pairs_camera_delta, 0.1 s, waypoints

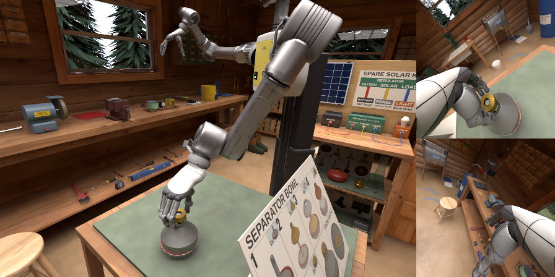R -208 -499 1268, -3 94 34, -99 1 -12, 104, tips 9 -10 133, 25 112 135, 7 113 135, -11 113 131. L -84 212 597, -4 94 35, 63 -25 74, 49, tips 13 -18 134, 25 -83 136, 6 -83 135, -12 -83 131. Base. Camera 525, 2 -94 -33

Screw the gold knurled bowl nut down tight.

R: position x=-1 y=+0 z=+0 rotation rx=-0.2 ry=+0.1 rz=-0.5 | L: position x=+0 y=+2 z=+1 rotation rx=+0.6 ry=-35.4 rz=-13.9 grip=+1 thumb thumb_x=+0 thumb_y=+0 thumb_z=+0 index index_x=+0 index_y=+0 index_z=+0 ring ring_x=+0 ring_y=+0 ring_z=+0 | base forward=+0 left=+0 turn_left=+0.0
